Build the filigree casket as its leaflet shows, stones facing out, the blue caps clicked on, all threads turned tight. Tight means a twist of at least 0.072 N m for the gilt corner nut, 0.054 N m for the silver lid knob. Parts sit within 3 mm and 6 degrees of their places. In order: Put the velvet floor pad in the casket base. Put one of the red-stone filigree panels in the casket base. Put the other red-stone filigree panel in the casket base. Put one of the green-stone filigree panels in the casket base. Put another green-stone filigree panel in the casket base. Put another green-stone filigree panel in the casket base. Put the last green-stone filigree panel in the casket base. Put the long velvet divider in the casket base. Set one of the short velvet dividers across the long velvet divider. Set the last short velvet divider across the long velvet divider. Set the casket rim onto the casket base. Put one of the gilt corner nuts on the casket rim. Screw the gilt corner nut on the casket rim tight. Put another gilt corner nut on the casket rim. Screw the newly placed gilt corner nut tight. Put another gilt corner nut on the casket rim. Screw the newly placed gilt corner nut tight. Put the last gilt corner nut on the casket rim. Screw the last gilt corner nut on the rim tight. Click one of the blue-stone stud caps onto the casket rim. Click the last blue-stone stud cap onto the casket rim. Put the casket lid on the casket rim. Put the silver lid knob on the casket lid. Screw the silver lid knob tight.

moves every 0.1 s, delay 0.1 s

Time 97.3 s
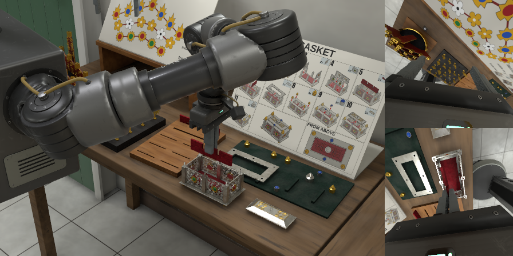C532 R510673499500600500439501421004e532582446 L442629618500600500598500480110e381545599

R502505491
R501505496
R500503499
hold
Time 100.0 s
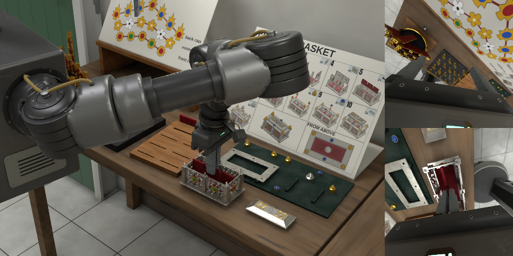C532 R511685496500600500438500421004e534591446 L442629618500600500598500480110e381545599

R499505500
R500505500
R500505500
R500505500
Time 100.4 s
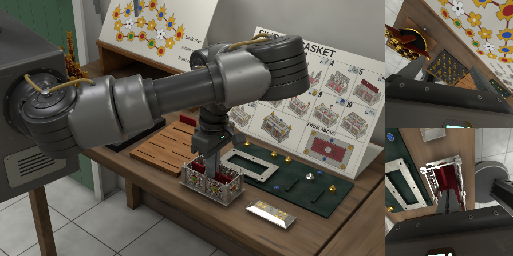C532 R511688496500600500438500421004e535593447 L442629618500600500598500480110e381545599

R500505499
R500504499500500500511
hold
hold
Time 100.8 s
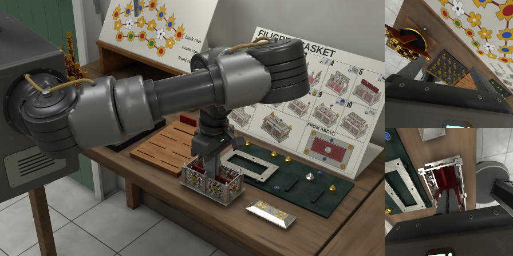C532 R511689496500600500438500421011e535594447 L442629618500600500598500480110e381545599

hold
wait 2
R500495500
R500489500500500500509
R500480500
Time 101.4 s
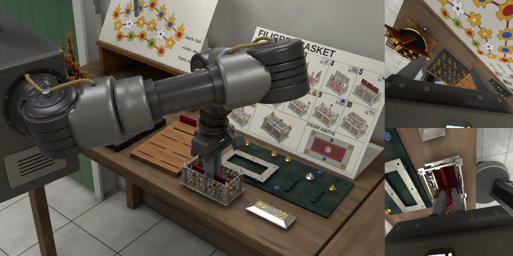C532 R511688496500600500438500421015e535592446 L442629618500600500598500480110e381545599

R499474501e495478497
R499476505
R500483509
R500491516
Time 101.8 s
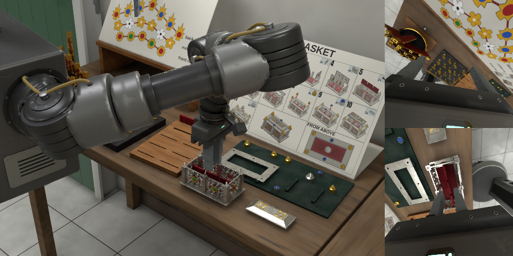C532 R511678497500600500438500421024e533585446 L442629618500600500598500480110e381545599

R500497523
R499500531500499500500
R498500538
R498500547500499500500
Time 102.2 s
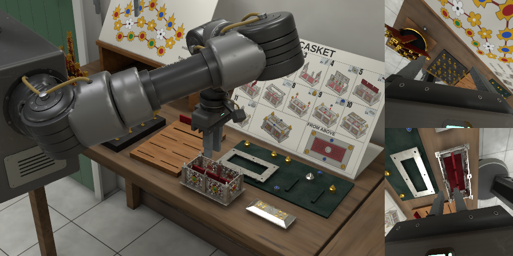C532 R511677511500600500439500421024e530585458 L442629618500600500598500480110e381545599

R499500554500499500500
R499500558500499500500
R498500558e475501550
R498500554501499500500
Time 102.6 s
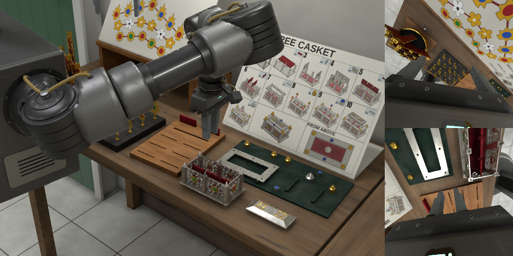C532 R510677535499600499440499420024e522586479 L443629618500600500598500480110e381545599

R499500548501498499500
R499502540
R500506533
R500514524
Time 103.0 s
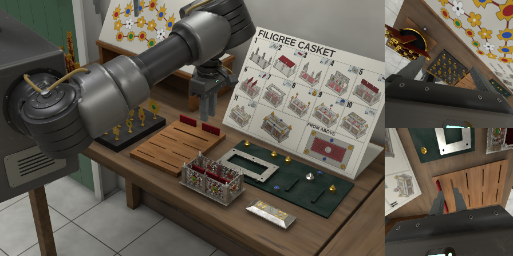C532 R509678553500600499441499419024e511589495 L442629618500600500598500480110e381545599

R500520517
R500519509
R501513504
R500506501
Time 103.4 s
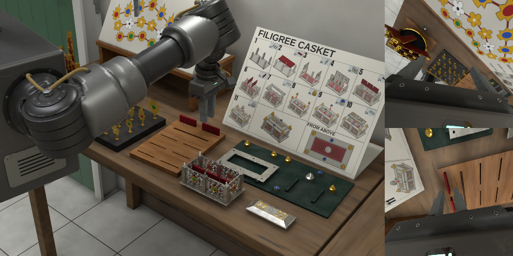C532 R509685558500600500441500419024e508595500 L442629618500600500598500480110e381545599

hold
hold
hold
hold
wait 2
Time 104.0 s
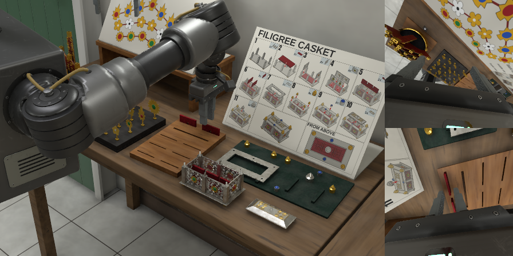C532 R509686558500600500441500419024e508595500 L442629618500600500598500480110e381545599

R500503499
R500507499
R500509500
R500509500
R500509500
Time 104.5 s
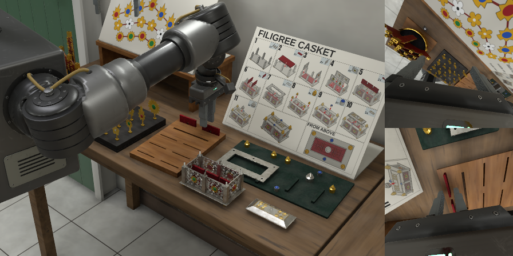C532 R509688558500600500441500419024e508597500 L442629618500600500598500480110e381545599

R500508499
hold
hold
hold
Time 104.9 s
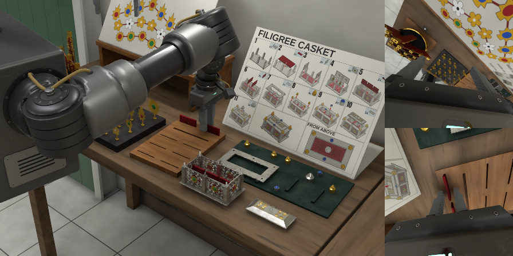C532 R509691558500600500441500419024e508599500 L442629618500600500598500480110e381545599

R500500500500499500476
hold
hold
hold
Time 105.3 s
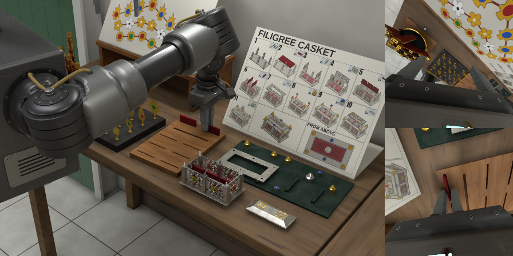C532 R509691558500600500442500418005e508599500 L442629618500600500598500480110e381545599

hold
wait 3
R500495500
R500488499
R500476496500498500500
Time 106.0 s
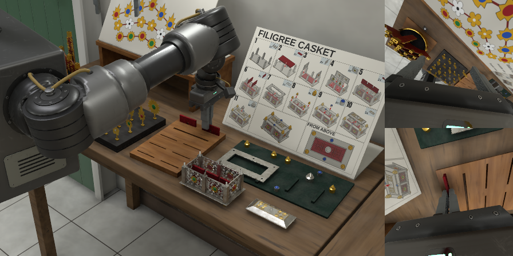C532 R509689558500600500442500418004e508597500 L442629618500600500598500480110e381545599

R499468492500494500500e503473490
R498466485500489501500
R498469477500484501500
R498478469500478500500
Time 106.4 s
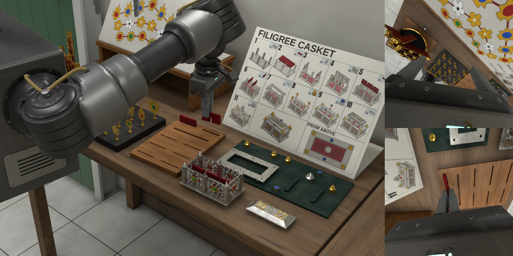C532 R509675551500600501455500411004e512586492 L442629618500600500598500480110e381545599

R498489462499473500500
R497496454499467500500
R496499446499462500500e520484458
R496500441500459500500e519484454
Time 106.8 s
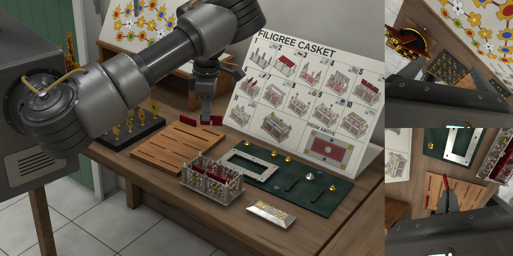C532 R508672532501600500501500400004e520578477 L442629618500600500598500480110e381545599

R496500440500458501500e516487454
R496500444499460501500
R496500452499464500500
R497500460499471500500
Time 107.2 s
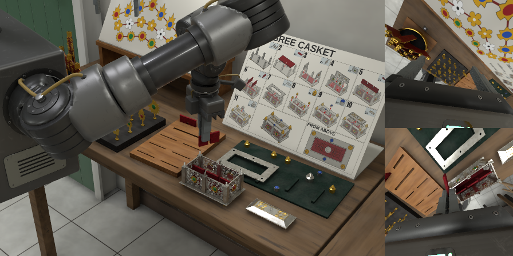C532 R506672507501600501561500421004e526574458 L442629618500600500598500480110e381545599

R497501467499476500500
R498502475500482500500
R499504483500488500500
R500505490500493500500
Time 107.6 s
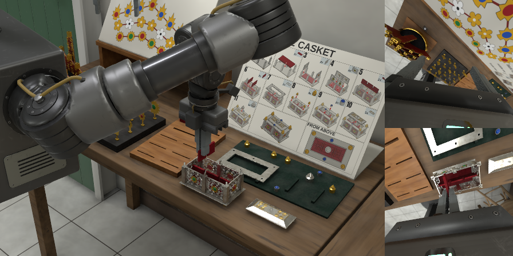C532 R505673498500600501577500436004e528574449 L442628618500600500598500480110e381545599

R500505496499497500500
R500503499
hold
hold
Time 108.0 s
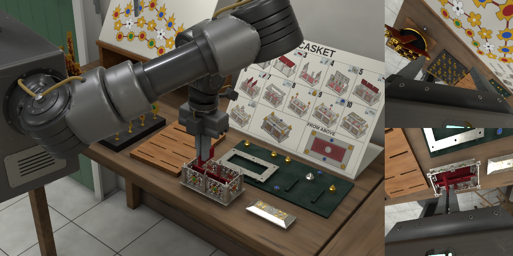C532 R505675497500600500579500438004e529575449 L442629618500600500598500480110e381545599

hold
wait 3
R499501500
R499503500
R499505500
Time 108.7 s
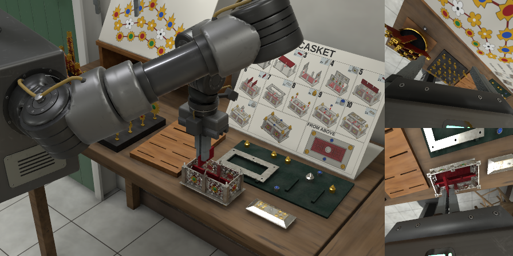C532 R505675497500600500579500438004e529575449 L442629618500600500598500480110e381545599

R499506500
R500506500
R500505500
R500505500
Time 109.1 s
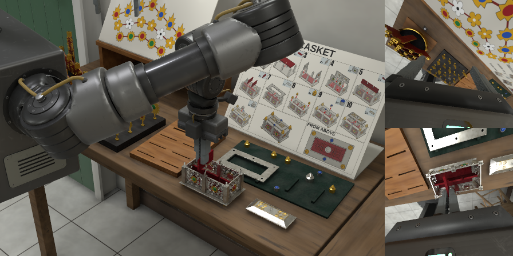C532 R505678497500600500579500438004e530577450 L442629618500600500598500480110e381545599

R500505500
R500506500
R500506500
R500506500
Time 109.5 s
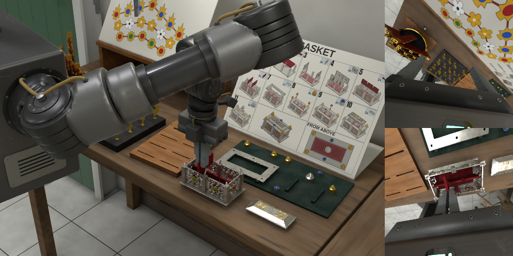C532 R505680497500600500579500438004e530579451 L442629618500600500598500480110e381545599

R500505500
R500505500e500501502
R500505500e500501502
R499506500e501503502
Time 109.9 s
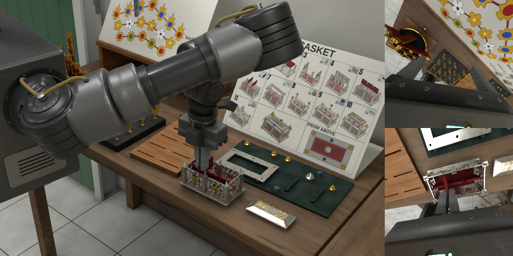C532 R505683497500600500579500438004e530580452 L442629618500600500598500480110e381545599

R499506500
R500506500
R500505500
R500505500
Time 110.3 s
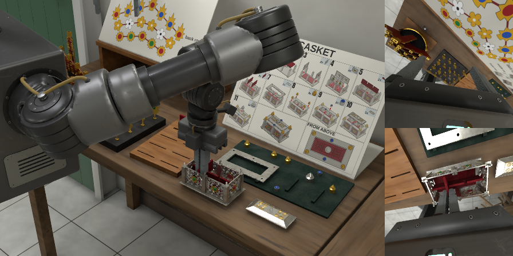C532 R505685497500600500579500438004e531582453 L442629618500600500598500480110e381545599

R500505500
R500500500
hold
hold
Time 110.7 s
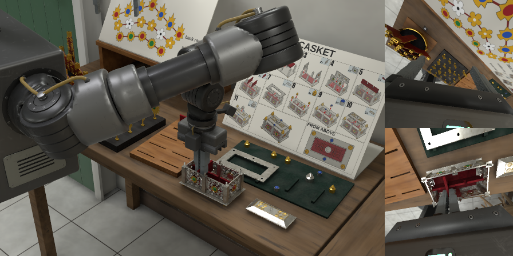C532 R505685497500600500579500438004e531583453 L442629618500600500598500480110e381545599

hold
hold
hold
R500498500
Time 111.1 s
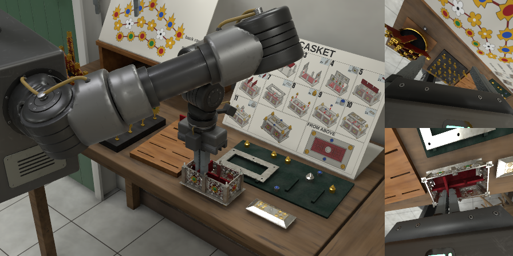C532 R505685497500600500579500438004e531583453 L442629618500600500598500480110e381545599

R500496500
hold
hold
R500500500
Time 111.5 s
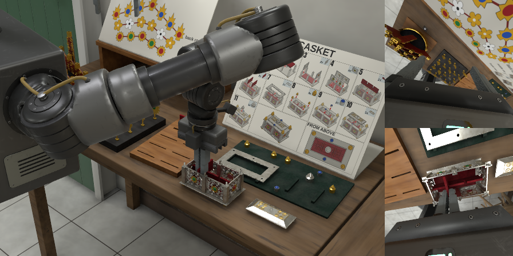C532 R505684497500600500579500438004e531582453 L442629618500600500598500480110e381545599

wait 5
R500501499
R500504499
R500505499
R500506500
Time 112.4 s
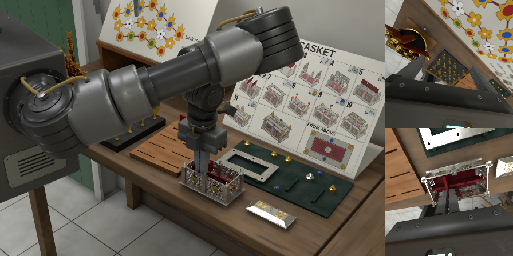C532 R505685497501600500579500438004e531583453 L442628618500600500598500480110e381545599

R500507499
R500500499
hold
hold
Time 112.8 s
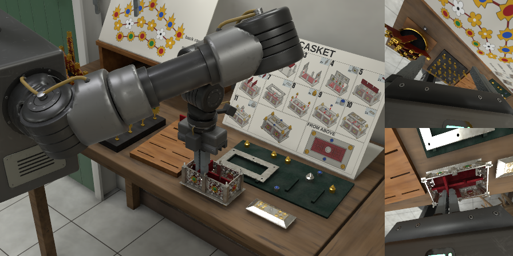C532 R505685497500600500579500438004e531583452 L442629618500600500598500480110e381545599

hold
hold
hold
hold
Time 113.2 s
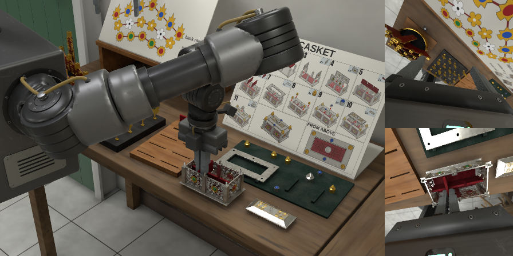C532 R505685497500600500579500438004e531583452 L442629618500600500598500480110e381545599

R500498500
R500496500
hold
R499500500
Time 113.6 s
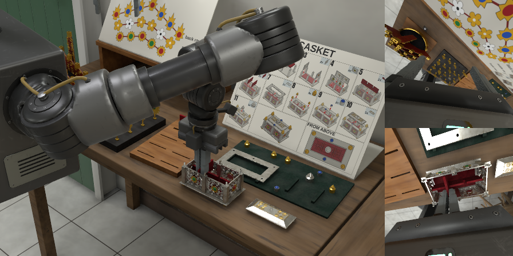C532 R505684497500600500579500438004e531582452 L442629618500600500598500480110e381545599

hold
R500500500
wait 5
R500501500
R500503500
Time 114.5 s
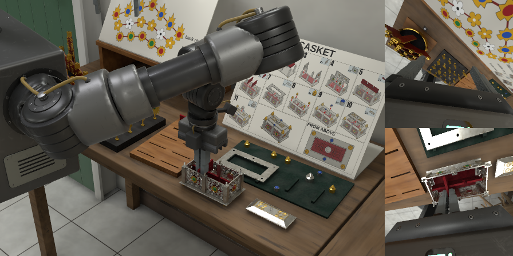C532 R505685497500600500579500438004e531582452 L442629618500600500598500480110e381545599

R500505500
R500506500
R500505500
R500505500
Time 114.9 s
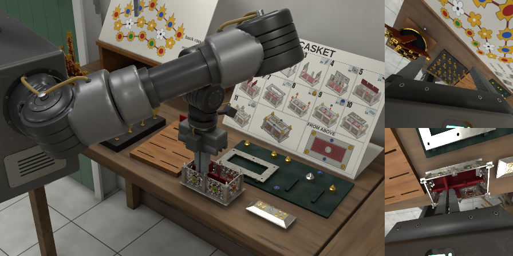C532 R505687497500600500579500438004e531584453 L442629618500600500598500480110e381545599

R500505500
R500505500
R500504500501500500511
hold
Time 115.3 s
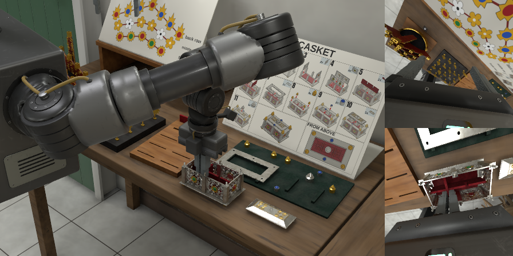C532 R505689497500600500579500438004e532586453 L442629618500600500598500480110e381545599

hold
hold
hold
hold
hold
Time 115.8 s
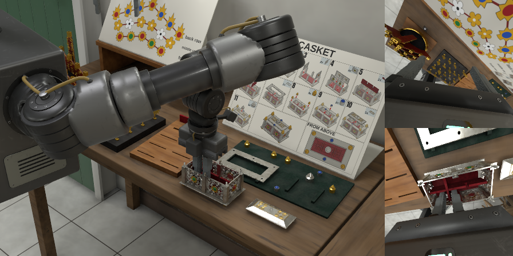C532 R505689497500600501579500438015e532586453 L442629618500600500598500480110e381545599

hold
R500494499
R500488499500500500509
R500479500
R500473502500499500500
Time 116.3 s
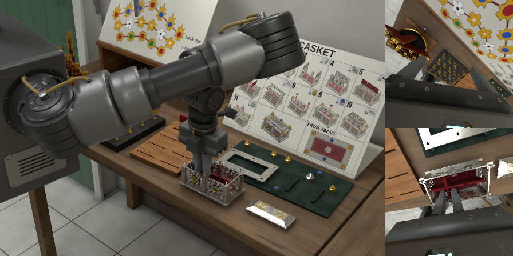C532 R505682497500600501579500438024e531582451 L442629618500600500598500480110e381545599

R499476505500496500500
R498485510499493500500
R498493519499488500500e493491517
R498498527500482500500e492495524
